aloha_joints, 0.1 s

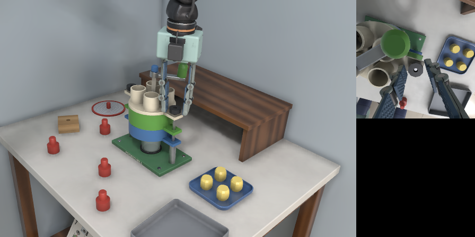R joints -12 39 -29 83 19 63 125, 584 -68 185, -1 0 -100, 57 -82 0, 40. Torso joints 328. Base. Camera -9 -680 607, 62 63 -48, 73 -68 6
[-0.208, 0.674, -0.499, 1.456, 0.336, 1.108, 2.184, 0.29, 0.328, 0.000, 0.000, 0.000]

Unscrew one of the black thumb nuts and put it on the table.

[-0.278, 0.699, -0.610, 1.461, 0.419, 1.118, 2.625, 0.29, 0.328, 0.000, 0.000, 0.000]
